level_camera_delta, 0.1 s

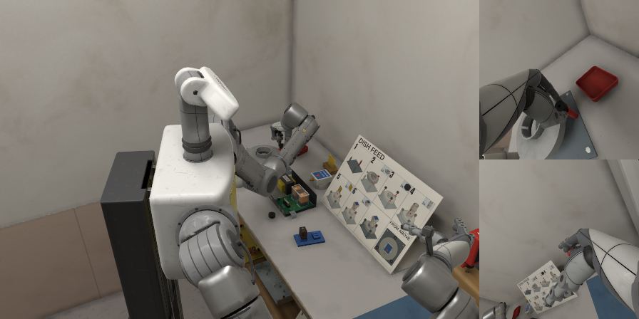R 410 729 805, -10 24 97, 99 12 7, 104, tips 9 -10 133, 25 112 135, 7 113 135, -11 113 131. L 142 1073 1716, -1 100 0, 48 0 -88, 10, tips 16 -33 134, 16 -70 135, 7 -47 72, -11 -45 63. Base. Camera 1165, -2 55 83, 100 4 0

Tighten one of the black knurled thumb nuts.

R500500500500500500500 L499499500500554499490t501484495i503515495m500500497r500499498 B500500500
